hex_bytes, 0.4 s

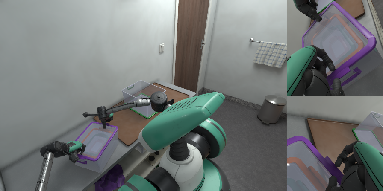R -304 733 803, -8 100 3, -6 -3 100, 13, tips 18 26 107, 18 63 108, 7 45 63, -10 43 56, -22 41 51. L -400 733 550, -8 100 4, -36 1 -93, 9, tips 18 -30 107, 18 -64 108, 6 -45 63, -10 -43 56, -22 -42 51. Base. Camera 866, -3 54 84, 100 6 0

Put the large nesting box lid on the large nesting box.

80080481C800800800FFF8087F28117F98138098008008008008008008008008007FF800817800800800FFF7EF8158047FC7E780B800800800800800800800800800800800800
